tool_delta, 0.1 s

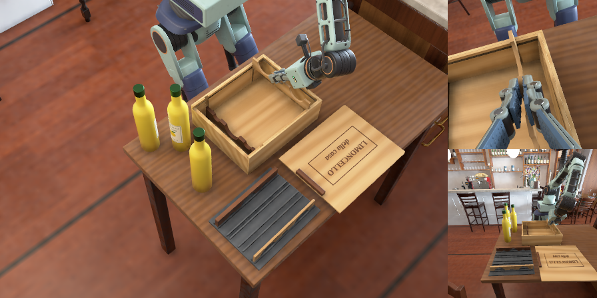R 161 1168 988, -44 76 49, 74 0 67, 5. Base. Camera 1287, 0 85 53, 100 -1 0

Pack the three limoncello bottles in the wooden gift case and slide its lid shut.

R492500509500500500495 B500500500
